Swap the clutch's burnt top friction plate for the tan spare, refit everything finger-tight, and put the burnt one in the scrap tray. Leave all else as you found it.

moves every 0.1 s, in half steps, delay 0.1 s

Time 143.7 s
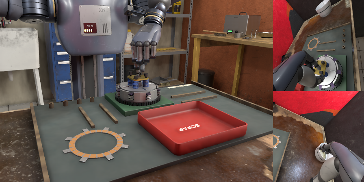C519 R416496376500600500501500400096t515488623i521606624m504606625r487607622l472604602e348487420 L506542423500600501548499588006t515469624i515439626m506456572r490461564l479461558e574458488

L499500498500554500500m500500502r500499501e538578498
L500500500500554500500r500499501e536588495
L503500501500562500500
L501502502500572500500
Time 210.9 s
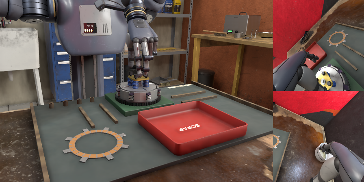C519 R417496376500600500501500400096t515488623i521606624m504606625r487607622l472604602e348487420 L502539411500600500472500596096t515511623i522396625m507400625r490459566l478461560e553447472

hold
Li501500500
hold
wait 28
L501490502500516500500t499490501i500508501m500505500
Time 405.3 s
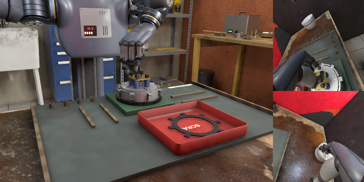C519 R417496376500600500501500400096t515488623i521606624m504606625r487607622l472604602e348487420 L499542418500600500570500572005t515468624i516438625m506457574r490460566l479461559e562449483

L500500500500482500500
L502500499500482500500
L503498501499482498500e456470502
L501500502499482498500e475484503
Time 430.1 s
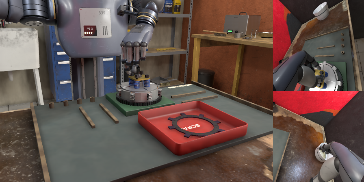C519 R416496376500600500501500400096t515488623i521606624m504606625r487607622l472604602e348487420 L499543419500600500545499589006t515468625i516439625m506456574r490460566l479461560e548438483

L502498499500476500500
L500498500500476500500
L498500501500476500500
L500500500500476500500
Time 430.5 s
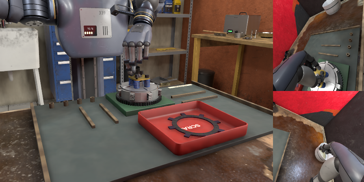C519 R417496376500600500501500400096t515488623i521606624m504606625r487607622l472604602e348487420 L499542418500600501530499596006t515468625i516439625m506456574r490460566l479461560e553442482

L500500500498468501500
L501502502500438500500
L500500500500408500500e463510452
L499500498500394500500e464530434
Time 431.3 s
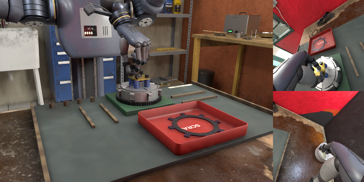C519 R417496376500600500501500400096t515488623i521606624m504606625r487607622l472604602e348487420 L500543418499600500426500567006t515468625i516439625m506456574r490460566l479461560e544452464

L499504503502390499500t500494500i500502501
L500504500500392500500i500502501
L502506499500402500500t500494500i500503501
L503504501500442500500t500497499i500501500
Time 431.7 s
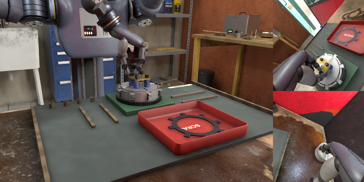C519 R416496376500600500501500400096t515488623i521606624m504606625r487607622l472604602e348487420 L499543418500600500402500481001t515465625i516442626m506456574r490460566l479461560e533458454

Lt501492497i501506497m500500499r500500499l500499499
Lt502487495i502511495m500500497r500500497l501500497
Lt502485494i502513495
L500500500500510500500i502512496m500500497r500500497l501499497
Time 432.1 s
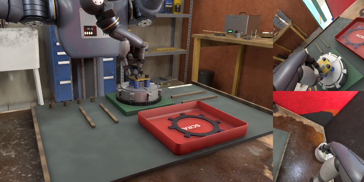C519 R416496376500600500501500400096t515488623i521606624m504606625r487607622l472604602e348487420 L499544419500600500406500465000t515464625i516443625m506456573r490460565l479461559e531460452

L502500499500550500500i502511496m500500497r500500497l501500497
L502500499500590500500m500500497
L502500499500608500500m500500497r500500497l500500498
L502500499500610500500e552480536
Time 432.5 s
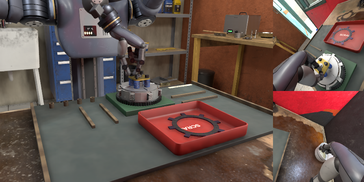C519 R416496376500600500501500400096t515488623i521606624m504606625r487607622l472604602e348487420 L499544418500600500401500511000t516464624i517444625m506456569r490460561l479461555e534458455

L502500499500608500500m500500497r500499497l500500498
L502500499500608500500e576494548
L500500500500608500500t501485495m500500497r500499498l500499498
L500500500501610502500e592514561
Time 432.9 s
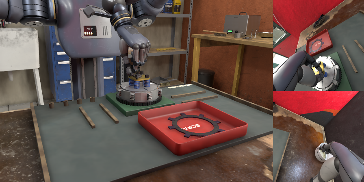C519 R416496376500600500501500400096t515488623i521606624m504606625r487607622l472604602e348487420 L499544418500600501441500581000t516464624i517444625m506456566r490459558l479461553e548456463

L502500499501610502500m500499497r499499498
L502500499499604503500e578524564
L502500499499586503500r500499499l500499499
L500500500500570500500e522496535
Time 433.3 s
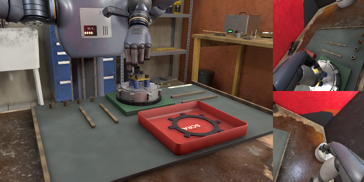C519 R417496376500600500501500400096t515488623i521606624m504606625r487607622l472604602e348487420 L499544419500600501517499599000t516463624i517443625m506455563r490458556l478459552e566459477

L500500500500564500500
L501500497501560502500
L501500497501556502500e527536505
L501500497500554500500e542574499
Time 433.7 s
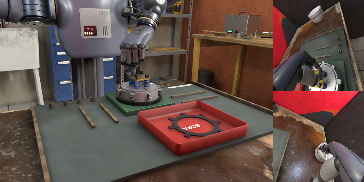C519 R416496376500600500501500400096t515488623i521606624m504606625r487607622l472604602e348487420 L499544419501600501556499583000t516463624i517443625m506455563r490458556l478459551e570460482

L501500497500554500500e545598494
L499500498500564500500e536608486
L499500498500576500500e520620473
L500500500501584502500e500616461
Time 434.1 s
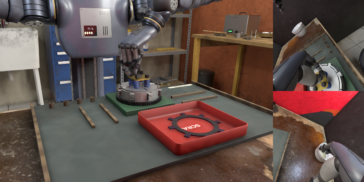C519 R417496376500600500501500400096t515488623i521606624m504606625r487607622l472604602e348487420 L499544419501600500589499545000t516463624i517443625m506455563r490458556l478459551e578478481

L502500499501594502500
L500502500500606500500
L500500500501610497500t500488496i502513495r499499499
L500500500502610499500e431508426
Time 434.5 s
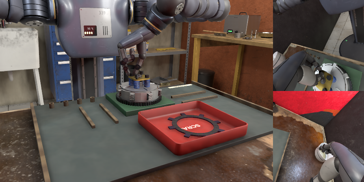C519 R417496376500600500501500400096t515488623i521606624m504606625r487607622l472604602e348487420 L499544419500600499596500473000t517462624i517443625m506455563r490458556l478459551e574497470

L500502500502610499500e427490432
L500502500499612498500
L497500499499612498500t496490496e420476443
L497502497501610497500e423444456
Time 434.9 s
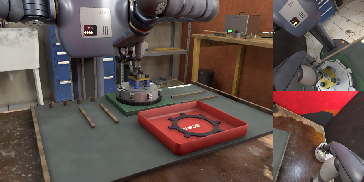C519 R417496376500600500501500400096t515488623i521606624m504606625r487607622l472604602e348487420 L499544419499600499545500411000t521459623i518444625m506455562r490457556l478459551e560497456

L497502499501610497500t494492497i501512495e425430466
L497500499501596497500t495493498i500509497e436432479
L497498499501520497500t499497499i500503499e475460497
L496498501499436498500t501500500i501499500
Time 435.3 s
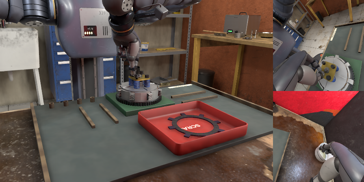C519 R417496376500600500501500400096t515488623i521606624m504606625r487607622l472604602e348487420 L500544419499600500477500403000t520461623i517444625m506455562r490457556l478459551e545484449

L496498501499398498500t501502500i501498500e549500526
L498496501500390500500
L498494501500390500500e570492548
L500494500500390500500
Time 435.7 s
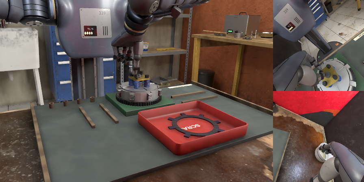C519 R417496376500600500501500400096t515488623i521606624m504606625r487607622l472604602e348487420 L499543418500600499550499413001t519463624i517441625m506455562r490457556l478459551e554483454

L503496501500390500500t501499499e570480565
L503500501501392502500e564472572
L500500500498392501500i500501500
L500500500498392501500e533442571
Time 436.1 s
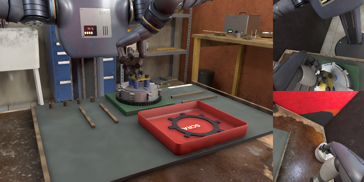C519 R417496376500600500501500400096t515488623i521606624m504606625r487607622l472604602e348487420 L499543418501600500598499478000t520463623i517441625m506455562r490457556l478459551e568478467

L500498500498394501500
L500498500500400500500
L498500501498430501500e459408528
L500500500498462501500
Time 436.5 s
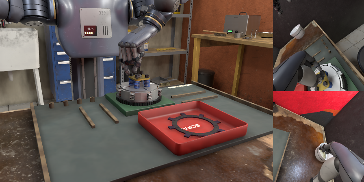C519 R417496376500600500501500400096t515488623i521606624m504606625r487607622l472604602e348487420 L499543418501600501589499546000t520463623i517442625m506455562r490457556l478459551e570462480

L500500500500478500500
L502500499500484500500
L500500500500484500500
L500500500500482500500
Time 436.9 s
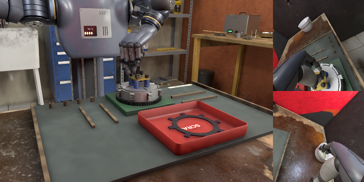C519 R417496376500600500501500400096t515488623i521606624m504606625r487607622l472604602e348487420 L499543418500600500576500565000t520463623i517442625m506455562r490457556l478459551e563451482

L500500500500484500500
L500498500500484500500
L502500499500482500500
L500500500499482498500e457468499
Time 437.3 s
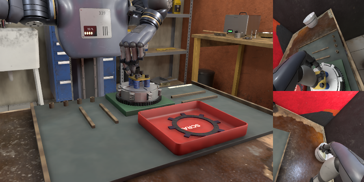C519 R417496376500600500501500400096t515488623i521606624m504606625r487607622l472604602e348487420 L499543418500600500566500575000t520463623i517442625m506455562r490457556l478459551e556444482

L500500500499484498500e470478499
L501500502500484500500e478486500
L501500502501482502500e485490501
L500500500500478500500e487492501
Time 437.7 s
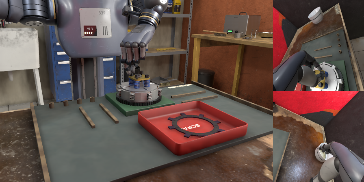C519 R416496376500600500501500400096t515488623i521606624m504606625r487607622l472604602e348487420 L499543418500600500558500582000t520463623i517442625m506455562r490457556l478459551e549439482

L498500501500476500500
L497500499500476500500
L504500499500474500500
L502500499500474500500
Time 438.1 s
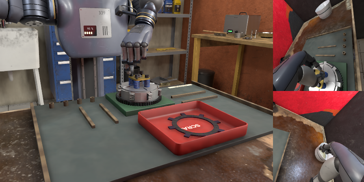C519 R417496376500600500501500400096t515488623i521606624m504606625r487607622l472604602e348487420 L499543418500600500541499591000t521463623i517442625m506455562r490457556l478459551e552441482

L500500500500476500500
L500500500500476500500
L500500500500476500500
L500500500500462500500
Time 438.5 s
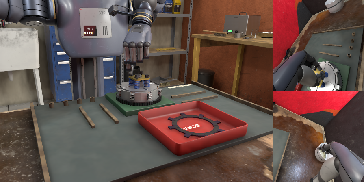C519 R416496376500600500501500400096t515488623i521606624m504606625r487607622l472604602e348487420 L499543418500600500522500598000t521463623i517442625m506455562r490457556l478459551e555444481

L499500498500430500500
L499500498500404500500t500500501e455508449
L499500498500392500500e464534433
L500502500500390500500e473560423
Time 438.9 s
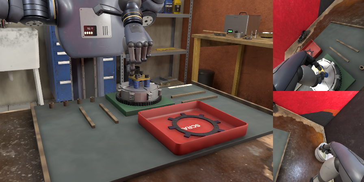C519 R417496376500600500501500400096t515488623i521606624m504606625r487607622l472604602e348487420 L499542418499600500476500597000t520463623i517442625m506455562r490457556l478459551e549445475

L501504502500390500500
L501506502502390499500t500499500
L499504503502390499500t499498499
L501506502502392499500t494501500i498502500m500502512r500503510l501502509
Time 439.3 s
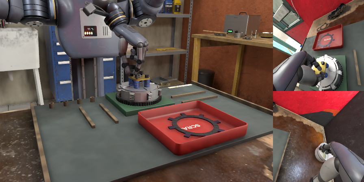C519 R416496376500600500501500400096t515488623i521606624m504606625r487607622l472604602e348487420 L499543418499600500407499537000t521464624i517442625m506455562r490457556l478459551e539453460

L502506499502392499500
L503504501500408500500t496499500i499500500e480534471
L501502502500452500500t500491497i501504498m500499501r500500501l500500501
L500502500500486500500t501486496i502510496m500500497r500500497l500500497
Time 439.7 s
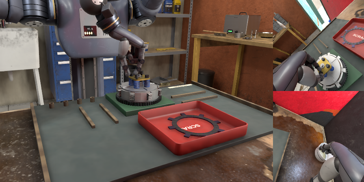C519 R416496376500600500501500400096t515488623i521606624m504606625r487607622l472604602e348487420 L499544418500600500406500467001t515466624i516443625m506457574r490460565l479461560e532460453

Lt501489497i501507497l501500497
Li501507498m500500497r500500497
L503500501500518500500t501488496i501509497m500500497r500500497l501499498
L503500501500558500500t501489496i501508497m500500497l501499498
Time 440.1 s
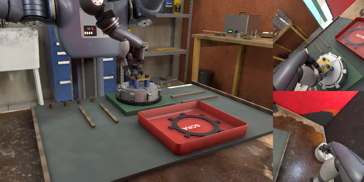C519 R416496376500600500501500400096t515488623i521606624m504606625r487607622l472604602e348487420 L499544418500600500406500466000t515464624i516444624m507457570r490460562l479461557e531461452

L500500500500590500500t501487496i502509497m500500497r500499497l500500498
L500500500500600500500i502510496m500500497r500499497l500500498
L502500499500602500500m500500497l500500498e549480533
L502502499500602500500m500500497r500499498l500499498
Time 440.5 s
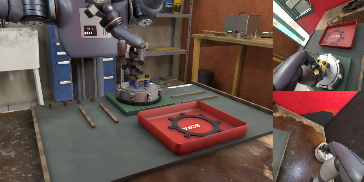C519 R416496376500600500501500400096t515488623i521606624m504606625r487607622l472604602e348487420 L499544418500600500405500531000t516464624i517444624m507456567r490459558l479460554e537458456

L502500499500602500500t500487495m500500497r500499498l500499498e571492546
L502500499500602500500
L502502499500602500500e586512557
L502502499501602502500m500499499r500498499l500499499
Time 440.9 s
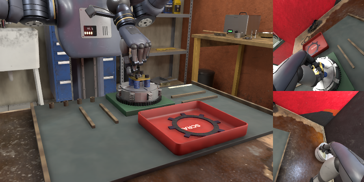C519 R416496376500600500501500400096t515488623i521606624m504606625r487607622l472604602e348487420 L499544418500600500455500589000t516464624i517444624m507456564r490458556l478459552e551456465

L502500499501598502500e579522562
L502502499500590500500
L500502500500582500500e533500543
L502502499501570502500
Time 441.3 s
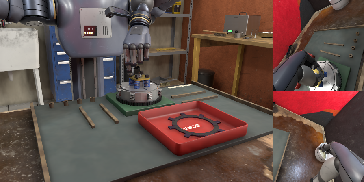C519 R417496376500600500501500400096t515488623i521606624m504606625r487607622l472604602e348487420 L499544419501600501525499597000t517464624i517444624m507455563r490457556l478458551e567460477

L502502499501560502500
L501500497501554502500e523524509
L501500497499554503500e539564502
L501500497499560503500e547600495
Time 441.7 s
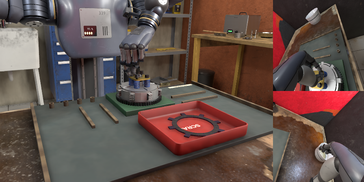C519 R416496376500600500501500400096t515488623i521606624m504606625r487607622l472604602e348487420 L499544419501600500565499576000t517463624i517443624m507455563r490457556l478458551e571462482

L501502497500564500500e540614487
L501502497500566500500t498488496e522610479
L501502497500564500500
L501502497500564500500
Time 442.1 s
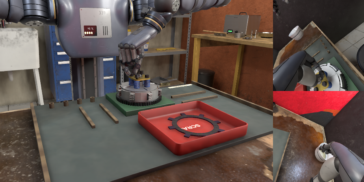C519 R417496376500600500501500400096t515488623i521606624m504606625r487607622l472604602e348487420 L499544419501600500590500543000t517463624i517443624m507455563r490457556l478458551e579484480

L499502498500564500500
L499502498502564499500
L499502498502564499500
L499502498500564500500
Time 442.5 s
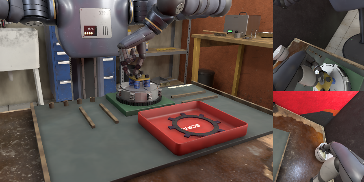C519 R417496376500600500501500400096t515488623i521606624m504606625r487607622l472604602e348487420 L499544419500600500599500490000t517463624i517443624m507455563r490457556l478458551e576493472

L499502498500562500500e465512458
L499502498502562499500
L499500498502542499500
L499500498500516500500
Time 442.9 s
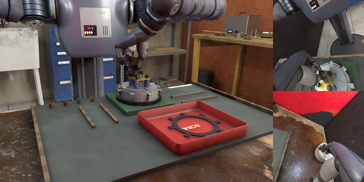C519 R417496376500600500501500400096t515488623i521606624m504606625r487607622l472604602e348487420 L499544419500600500585500447000t517463624i516443624m507455563r490457556l478458551e569496463

Lt497490497i502512496
hold
Lt497491497i502510496
Lt498496499i500504499
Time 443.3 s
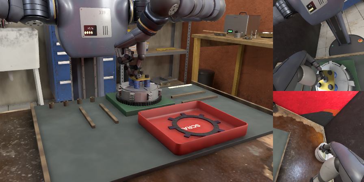C519 R417496376500600500501500400096t515488623i521606624m504606625r487607622l472604602e348487420 L499544419499600500583500445000t517462624i517443625m507455563r490457556l478458551e567496462

Lt500501500i500499500
Lt500502500i499498500
hold
L500502500
L500500500
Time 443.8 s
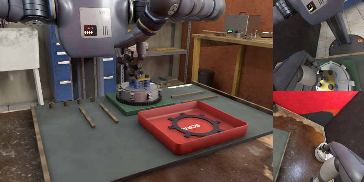C519 R416496376500600500501500400096t515488623i521606624m504606625r487607622l472604602e348487420 L499544418500600500583500445000t518463623i516441625m507455563r490457556l478458551e567496462

L501482502500490500500i500501500
L503458501500474500500t499502500e516468520
L505462502499446498500t499502500i500501500m500500502r500501501l500501501
L506484504500420500500t499502500i500498500m500503504r500501502l500500503
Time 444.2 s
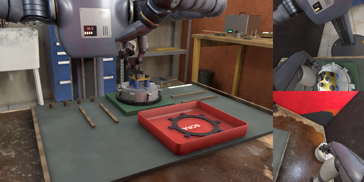C519 R417496376500600500501500400096t515488623i521606624m504606625r487607622l472604602e348487420 L499539418500600500588500453001t518464624i516441625m507455563r490457556l478458551e569493464

L508498505500408500500t498502501m500501507r500502506l500501504e552480570
L510502505500404500500t498502501m500500504r500501504l501502506e544466571
L508502503499410503500i499498501m500500503r500502507e533460564
L506502504499416503500m500500502l501501502e515446550
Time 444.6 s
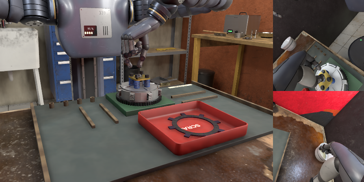C519 R417496376500600500501500400096t515488623i521606624m504606625r487607622l472604602e348487420 L501538419501600500598499517004t516467624i516439625m507457568r490459560l478459555e579487478

L505500502500420500500r500501504l500500502
L505500502500426500500m499500502
L503500503501430502500m499500502r500500501e489446515
L505500502501430502500m500500502l501500501e479442506
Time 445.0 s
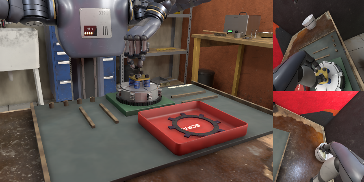C519 R417496376500600500501500400096t515488623i521606624m504606625r487607622l472604602e348487420 L503538420500600500567499575005t515468625i515438626m506457571r490460565l478460559e580475487

L505500502500430500500m500500502
L505502502500430500500m500500502
L505502502500422500500m500499502e466470468
L507502502500410500500
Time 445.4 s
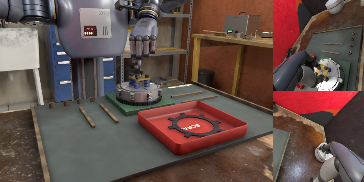C519 R417496376500600500501500400096t515488623i521606624m504606625r487607622l472604602e348487420 L504539421500600501519499598005t515468625i515438626m506457573r490460566l479460559e576466486

L508502503500404500500
L508500503500402500500e430468439
L508500503500402500500
L508502503502402499500e424480441
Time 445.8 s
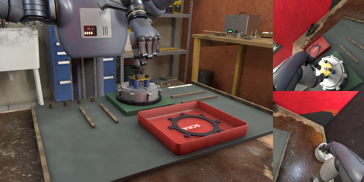C519 R417496376500600500501500400096t515488623i521606624m504606625r487607622l472604602e348487420 L506539421499600500450500586006t515468625i515438626m506456574r490460566l479460559e564459475

L506504504502412499500
L505502502502426499500
L503502503502454499500
L501500502500482500500
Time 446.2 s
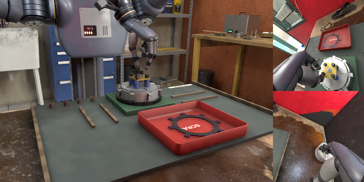C519 R416496376500600500501500400096t515488623i521606624m504606625r487607622l472604602e348487420 L507539422500600500409500542006t515468625i515438626m506456574r490460566l479460559e551457464

hold
hold
L498504501502518499500
L498508501502532499500
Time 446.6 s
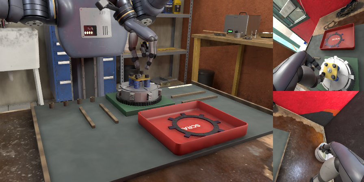C519 R417496376500600500501500400096t515488623i521606624m504606625r487607622l472604602e348487420 L507539422500600500409500540006t515468625i515438626m506456574r490460566l479460559e550457463

L500516500500524500500
L503524501500512500500t500495500i501506500
L500518500t500494500
Lt500494500i501507500
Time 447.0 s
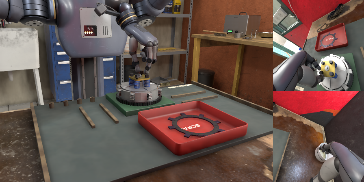C519 R417496376500600500501500400096t515488623i521606624m504606625r487607622l472604602e348487420 L507543422500600500416500554003t515466625i516440626m506456574r490460566l479460559e552459464

L500500500t500500499i501507499
Lt501495498i501506498
Lt502489496i502511496m500500498r500499498l500500498
Lt502482494i502514494m500500497r500500497
